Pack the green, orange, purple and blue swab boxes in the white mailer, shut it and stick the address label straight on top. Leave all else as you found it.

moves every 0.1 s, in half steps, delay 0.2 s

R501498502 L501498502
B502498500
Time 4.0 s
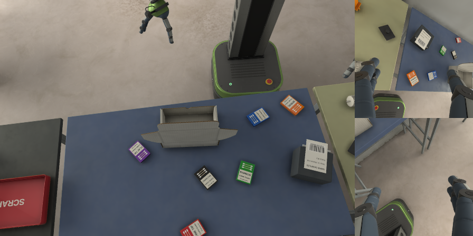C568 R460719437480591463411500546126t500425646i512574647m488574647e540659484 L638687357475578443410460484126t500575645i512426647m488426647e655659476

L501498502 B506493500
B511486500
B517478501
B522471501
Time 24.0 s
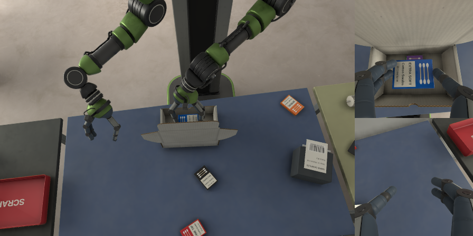C568 R413717319490577437401500515067t500457645i512542647m488542646e462659416 L492724336502585447401507507073t500545645i512459646m488452646e572659420

hold
Lt500493500m500510500
R503498503 L501498504t500496500i500499500m500509500
L502498506t500497500i500498500m500508500
Lt500497500i500497500m500507500
Li500498500m500508500
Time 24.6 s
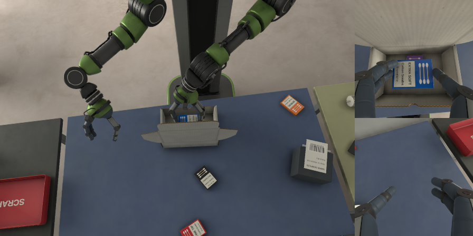C568 R413717319490577437401500515067t500457645i512542647m488542646e462659416 L492724336502585447401507507072t500545646i512461646m488452647e572659420

Lt500494500i500501500m500511500
L503500501t500492500i500503500m500512500
hold
L502502499
L502520493m500510500
L502542487t500495500i500499500m500509500
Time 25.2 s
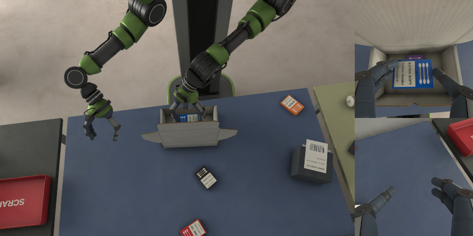C568 R413717320490577437401500515067t500457645i512542647m488542646e462659416 L492725336502585447401507507070t500544646i512462646m488452647e572659420

L503566480500502500500t500496500i500498500m500508500
L504580477t500497500i500497500
L504578482i500498500
L502568489t500496500i500499500
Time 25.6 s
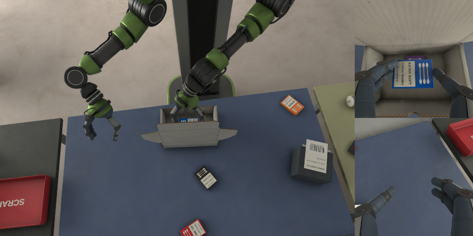C568 R413717320490577437401500515067t500457645i512542647m488542646e462659416 L493733333502585447401508508071t500545646i512461646m488452647e569659417

L502546495t500498500i500501500m500503500
L502526499t500501500m500499500
Lt500502500i500499500m500498500
Lt500503500i500497500m500497500
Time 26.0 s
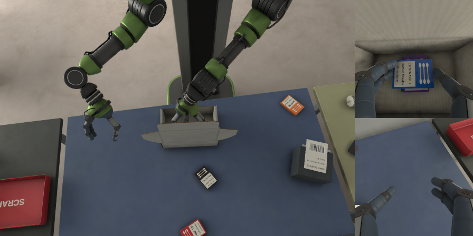C568 R413717319490577437401500515067t500457645i512542647m488542646e462659416 L493742331502585447401508508074t500546646i512460646m488451647e566659414

Lt500504500i500495500m500496500
Lt500509500i500486500m500491500
Li500487500m500495500
Lm500499500
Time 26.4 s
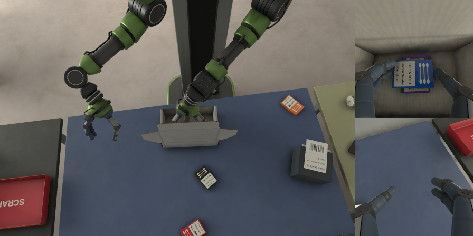C568 R413717320490577437401500515067t500457645i512542647m488542646e462659416 L493743331502585447401508508088t500553646i512451647m488445647e566659414

L501496504m500501500
L500474506
L501446515t500498500i500503500m500503500
L508420533t500490500i500505500m500510500
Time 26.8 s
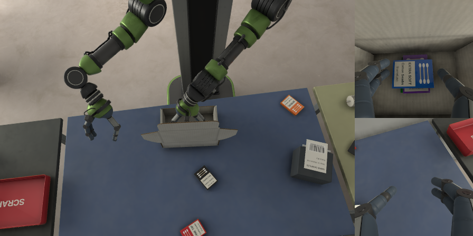C568 R413717319490577437401500515067t500457645i512542647m488542646e462659416 L493742331502585447401508508094t500556646i512446647m488445647e566659415

L519408557i500505500m500510500
L538418582t500496500i500505500m500505500
L559438598t500498500i500505500m500503500
L577464606t500498500i500502500
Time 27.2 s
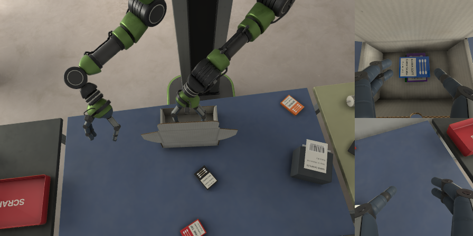C568 R413717319491577437401500515067t500457645i512542647m488542646e462659416 L495729338502585447401507508079t500547646i512451647m488453647e574659422

L588486606t500494499i500503500m500505500
L595512597t500499500i500501500m500501500
L599538585i500502500
L598562571t500502500
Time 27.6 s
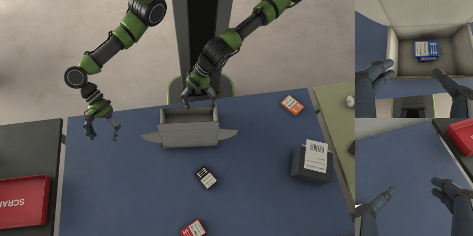C568 R413717320490577437401500515067t500457645i512542647m488542646e462659416 L508726355502585447401507508072t500544645i512454646m488456647e591655433

L591580558
L578580544
L560572531
L538548518
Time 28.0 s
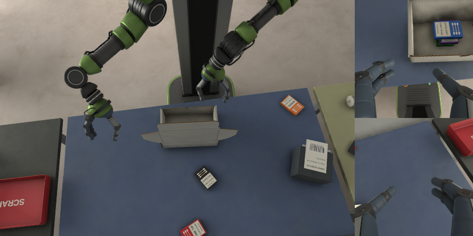C568 R413716320490577437401500515067t500457645i512542647m488542646e462659416 L523738366502585447401507508074t500546645i512455647m488456647e600650441

L521526510
hold
hold
hold
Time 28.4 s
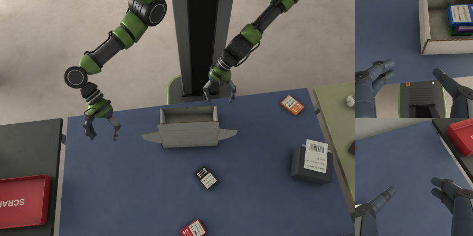C568 R413716320490577437401500515067t500457645i512542647m488542646e462659416 L527743367502585447401507508074t500546645i512455647m488455647e600649443

hold
hold
hold
L498500501
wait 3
B499500500
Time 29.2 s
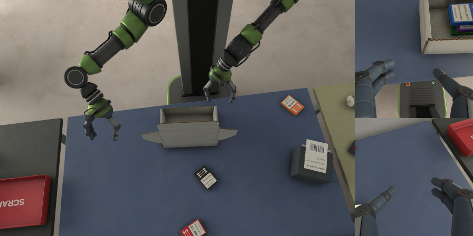C568 R413716320490577437401500515067t500457645i512542647m488542646e462659416 L527743367502585447401508508074t500546645i512455647m488455647e600649443

B493496500
B482489499
B470481497
B460474496
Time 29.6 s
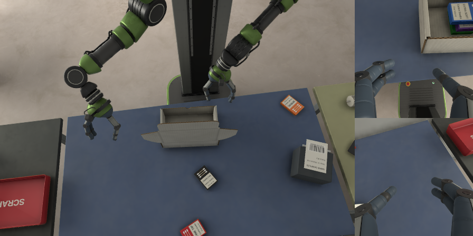C568 R411717324490577437401499515067t500457645i512542647m488542646e460659420 L524743371501585447401507508074t500546645i512455647m488455647e598649446

B454470497
B453470497
B458474497
R504500494500500500500 B468479497
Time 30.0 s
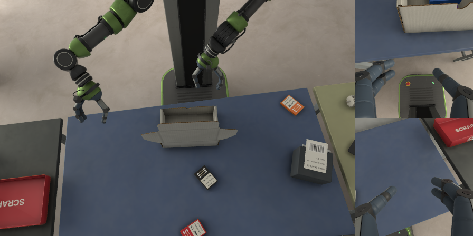C568 R396716344490577437401500516067t500457645i512542647m488542646e447659439 L511742390501585447401508509074t500546645i512455647m488455647e585649463

B480487498
R509502488
hold
hold
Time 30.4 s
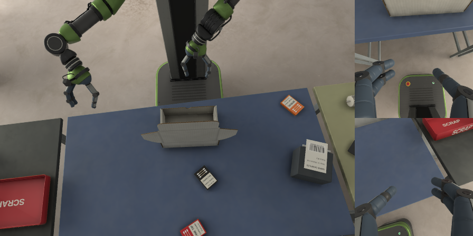C568 R389716354490577437401500517067t500457645i512542647m488542646e440659449 L503742399501585447401508510074t500546645i512455647m488455647e578650473

hold
hold
hold
L520498484504494499500 B500500500
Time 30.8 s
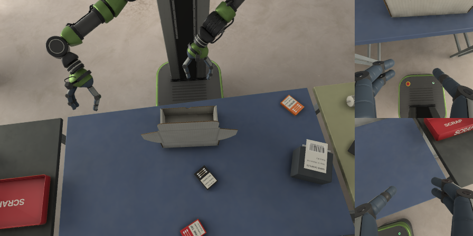C568 R390717352489577437401500517067t500457645i512542647m488542646e441659449 L505743398501585447401507510074t500546645i512455647m488455647e579649472

L546498458509486497500
L575498430513478495500
L594500415513474495500
L606500410513472495500
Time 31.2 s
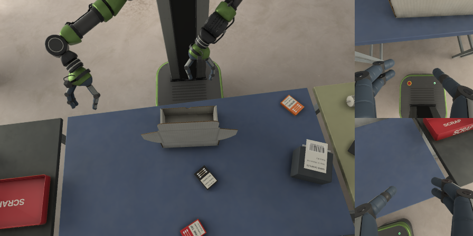C568 R390716353489577437401500517067t500457645i512542647m488542646e441659449 L510743393506587451400509504074t500546645i512455647m488455647e572650478

L615500413511472494500
L622500419510472492500
L628500424508470493500
L632498431506470494500
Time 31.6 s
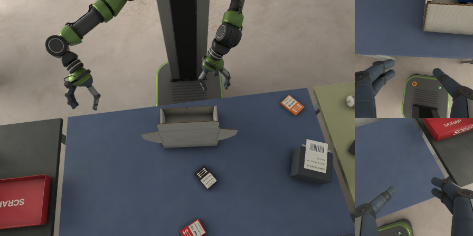C568 R390717353489577437401500517067t500457645i512542647m488542646e441659449 L530743378516590459401512488074t500546645i512455647m488455647e553653480

L635498438504472492500
L638494446500472494500
L640492451498474494500
L643490461496474495500
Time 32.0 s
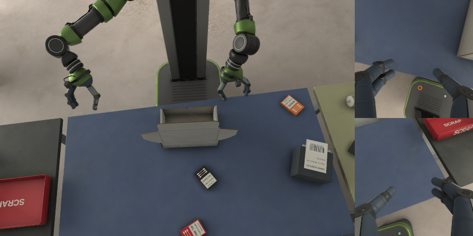C568 R390717352489577437401500517067t500457645i512542647m488542646e441659449 L549743369523590463404515476074t500546645i512455647m488455647e543656472

L644488469494474496500
L646486479492474496500
L648484486490474495500
L648480497489476498500
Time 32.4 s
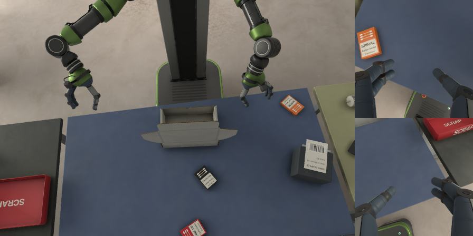C568 R390717352489577437401500517067t500457645i512542647m488542646e441659449 L575741362530588464409515460074t500546645i512455647m488455647e539658463

L643478506485476499500
L623478511485480499500
L598482513487484500500
L563488509
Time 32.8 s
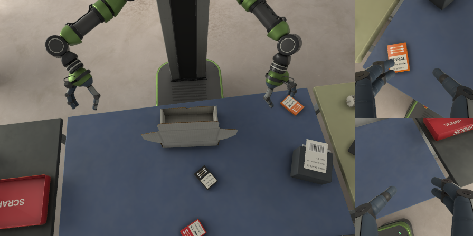C568 R390717352489577437401500517067t500457645i512542647m488542646e441659449 L596738363535585461415511449074t500546645i512455647m488455647e538659455

hold
hold
L505498502499498498500
hold
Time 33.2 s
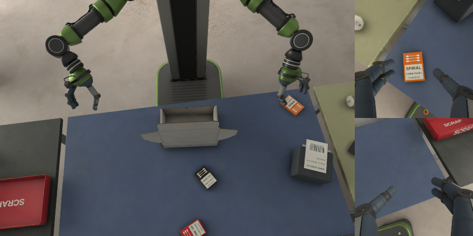C568 R390717352489577437401500517067t500457645i512542647m488542646e441659449 L602737363536585460416510446074t500546645i512455647m488455647e539659453

hold
L505516496
L510534492
L513552489500498500500
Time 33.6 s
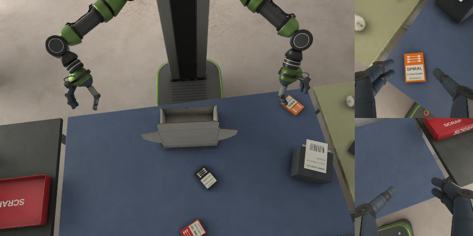C568 R390717352489577437401500517067t500457645i512542647m488542646e441659449 L603737363537584461417511445074t500546645i512455647m488455647e540659453

L515560488t500496500i500504500m500504500
L511556490t500488500i500512500m500512500
L507546495t500488500i500512500
L504530499t500493500i500507500m500506500
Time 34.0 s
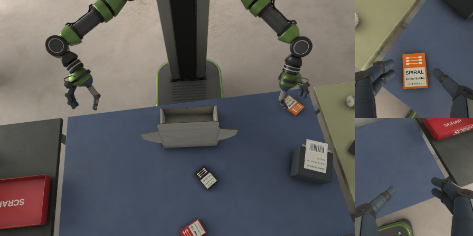C568 R390717352489577437401500517067t500457645i512542647m488542646e441659449 L605747361537584461417511445060t500539646i512461647m488462647e544659448

Lt500496500i500503500m500503500
Lt500493499i500505499m500506499
Lt500492499i500506499m500507499
L501502502t500492499m500508499
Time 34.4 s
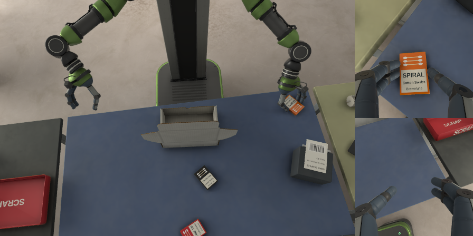C568 R390717352489577437401500517067t500457645i512542647m488542646e441659449 L605749361537584461417510445051t500534645i512467646m488465647e546659446

Li500504500m500509499
Lt500493499i500503500
Lt500493499m500510499
L501496502t500492499i500502500
L499474503
L492448501500502500500
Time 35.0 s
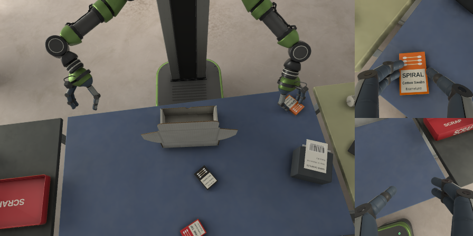C568 R390717352489577437401500517067t500457645i512542647m488542646e441659449 L605749361537584461417510445046t500532645i512473646m488466647e546659446

L464426494500506500500
L431418491502512499500
L401424485502518499500
L384434480502522499500
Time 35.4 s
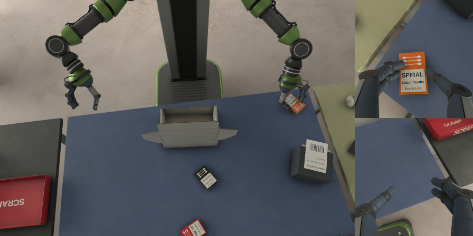C568 R390717352489577437401500517067t500457645i512542647m488542646e441659449 L602742360536584460416511446045t500531645i512474646m488465647e542659451

L375446477500522500500t500495499
L370456477500522500500
L370464475501524502500i500499500m500511498
L367468474501524502500
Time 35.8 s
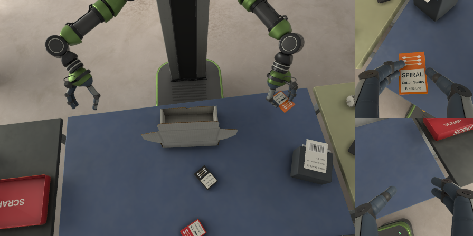C568 R390717352489577437401500517067t500457645i512542647m488542646e441659449 L581731356532585457410512457045t500531645i512474646m488465647e538658460

L367474474501524502500t500494499
L364478473500524500500i500501500m500511498
L364480473498524501500i500501500
L364482473499526503500
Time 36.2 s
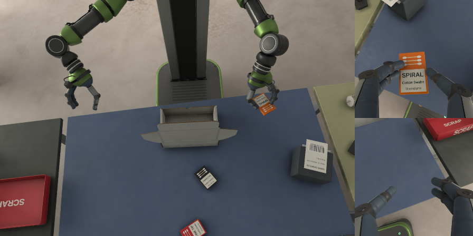C568 R390717352489577437401500517067t500457645i512542647m488542646e441659449 L560726351526585454406512469045t500532645i512474646m488465647e542657464

L364486473499526503500
L364488471499526503500
L364492471499526503500
L364492473499526503500
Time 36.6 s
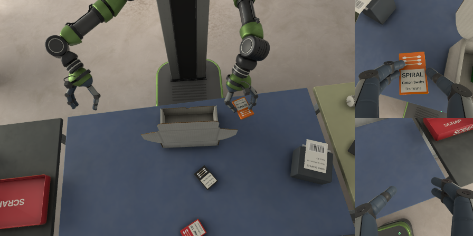C568 R390717352489577437401500517067t500457645i512542647m488542646e441659449 L541724347520585451403512481045t500532645i512474646m488465647e546658462

L363494473499526503500
L363496473499526503500
L363500475499526503500
L368502476499526503500
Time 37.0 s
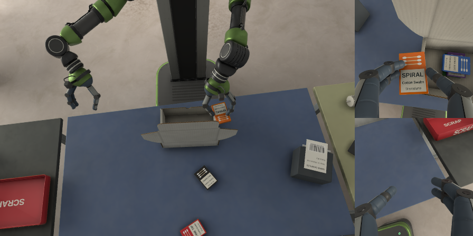C568 R390717352489577437401500517067t500457645i512542647m488542646e441659449 L519723342513585449401511494045t500532645i512474646m488465647e548659454

L386504480499524503500
L410504486499520503500
L442502493
hold
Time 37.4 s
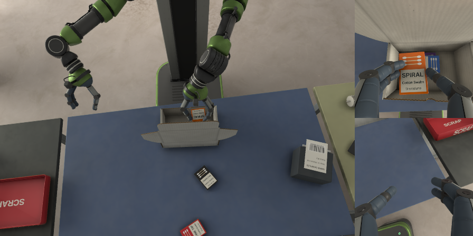C568 R390717352489577437401500517067t500457645i512542647m488542646e441659449 L498724338505585447401511508045t500532645i512475646m488465647e545659444

hold
hold
hold
L503518490
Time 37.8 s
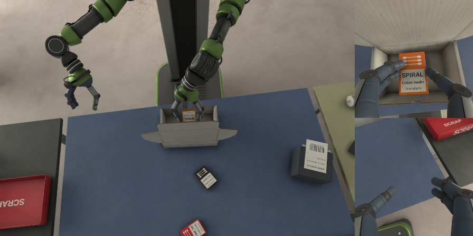C568 R390717352489577437401500517067t500457645i512542647m488542646e441659449 L493724337503584447401510511045t500532645i512475646m488465647e544659442

L503538480
L504558471
L504568471500502500500
L503566480
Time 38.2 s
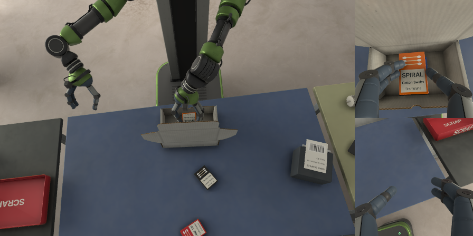C568 R390717352489577437401500517067t500457645i512542647m488542646e441659449 L493730334503585447401510511045t500532645i512475646m488465647e543659439

L502556489t500496499m500508499
L502538495t500499500m500503500
L503522501t500501500i500499500m500499500
Lt500502500i500498500m500498500
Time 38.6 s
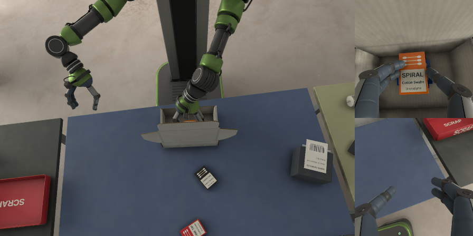C568 R390717352489577437401500517067t500457645i512542647m488542646e441659449 L493739331502585447401510512045t500532645i512475646m488465647e541658433

L501502502t500503500i500496500m500497500
Lt500504500i500495500m500496500
Lt500509500i500486501m500492500
Lm500495500
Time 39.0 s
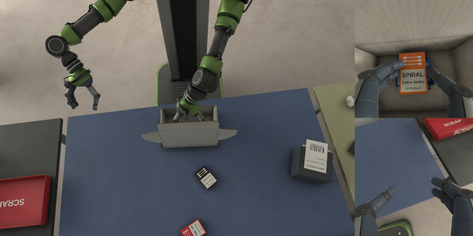C568 R390717352489577437401500517067t500457645i512542647m488542646e441659449 L493740331502585447401510512054t500536645i512470646m488461647e541658433

Lm500498499
Li500496500
R510498498498496501500t500506500i500494500m500494500 L501490504i500498500
R533494486496488499500t500512500i500488500m500488500 L501466508
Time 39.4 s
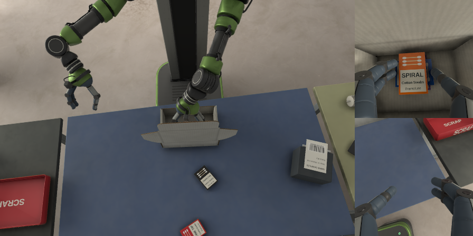C568 R390717352489577437401500517067t500457645i512542647m488542646e441659449 L493740331502585447401510512067t500543645i512459647m488458647e541658433

R564490472493476498500t500512500i500488500m500488500 L506442517t500494500i500506500m500506500
R593486458490464497500t500511500i500488500m500488500 L522422532497504503500t500488500i500512500m500512500
R613484448489456498500t500503499i500497499m500498500 L547416540494510506500t500488500i500512500m500512500
R624482442487452498500t500501500i500498499m500499500 L581424534489518510500t500489500i500511500m500512500
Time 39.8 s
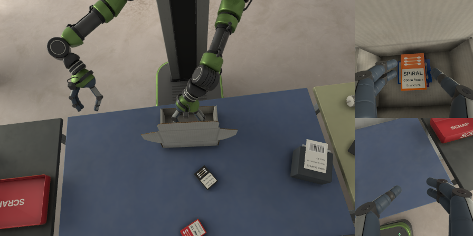C568 R398716348497575434400501506043t500470645i512530647m488530646e440659449 L494733333501584446401510513058t500538645i512464647m488463647e543659438

R629482440486450497500t500501500i500499500m500499500 L607436520485524512500t500497500i500502500m500502500
R631482438486450497500t500505500i500496500m500496500 L624448506482528515500t500499500i500501500m500501500
R630482436486450497500t500501500i500500501m500499500 L630454493480530516500t500499500i500502500m500501500
R630482436486450497500t500501500i500499500m500499500 L630458483478530516500t500495499i500505499m500504499
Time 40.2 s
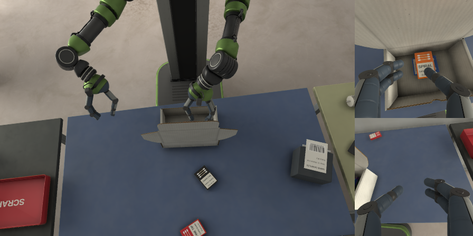C568 R418713339515570430402502480037t500472645i512527647m488528646e437659446 L509722337490581442403505524041t500529646i512471647m488471647e547659449

R623484440486452497500t500504499i500496499m500496499 L628458472476530515500t500497500i500503500m500504500
R607486448488458496500t500501500i500499500m500500501 L627458464476528515500t500497500i500503500m500502500
R582488462490466497500t500503500i500497500m500498500 L619458459477528513500t500500501i500500501m500500501
R551490477t500498501i500501501m500500501 L599460462481524511500i500499500m500501500
